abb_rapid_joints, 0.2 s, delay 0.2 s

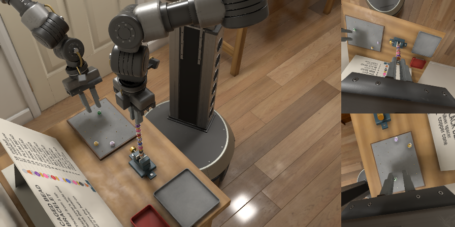R joints 87 33 -123 116 -34 -22 -82, 460 -140 83, 19 36 -91, 88 -47 0, 25. L joints 107 8 -113 87 -70 18 145, 556 85 251, 0 -1 -100, 40 92 0, 10. Torso joints 831. Base. Camera 1090 430 1045, -57 -26 -78, -41 91 0
T_ROB_R: MoveAbsJ [87.2,33.4,-122.9,116.1,-34.3,-22.0,-81.8], vmax, fine, tool0;
T_ROB_R: g_MoveTo 24.8;
T_ROB_L: MoveAbsJ [107.4,8.2,-113.2,87.0,-69.8,18.3,145.0], vmax, fine, tool0;
T_ROB_L: g_MoveTo 10.4;
Set_torso [830.7];
Set_base [0.0,0.0,0.0];

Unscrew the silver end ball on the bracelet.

T_ROB_R: MoveAbsJ [87.2,33.3,-122.9,116.1,-34.4,-22.0,-81.7], vmax, fine, tool0;
T_ROB_L: MoveAbsJ [107.4,8.4,-113.2,87.3,-69.8,18.1,145.3], vmax, fine, tool0;
T_ROB_L: g_MoveTo 25.4;
Set_base [-0.1,0.0,0.0];
